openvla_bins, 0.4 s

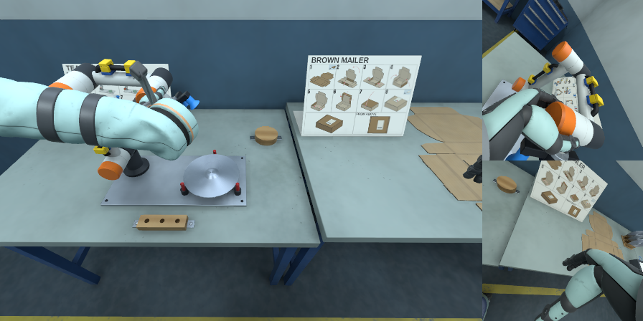R 347 39 278, -19 85 49, 53 -33 78, 81, tips 13 -10 103, 18 89 104, 3 90 105. L -200 -149 443, 1 -73 69, 87 -33 -36, 39, tips 10 -14 104, 19 -65 105, 4 -65 105. Base. Head 0 36. Camera 554, 0 -69 -72

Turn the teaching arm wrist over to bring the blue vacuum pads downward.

128 128 128 128 128 128 255 128 128 128 128 128 128 128 128 128 128 129 128 129 134 122 125 124 158 138 130 106 135 128 115 131 128 128 128 128 128
